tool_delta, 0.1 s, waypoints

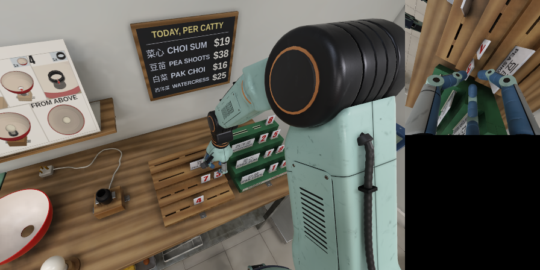R 62 622 388, 1 100 -1, -37 1 93, 24, tips 0 -20 146, 18 10 147, -17 10 146. Base. Head -10 48. Camera 1535, 0 74 67, 100 0 0

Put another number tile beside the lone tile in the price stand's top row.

R499499513500500500492t500505500i495498500m503498500 B500499500 E500501
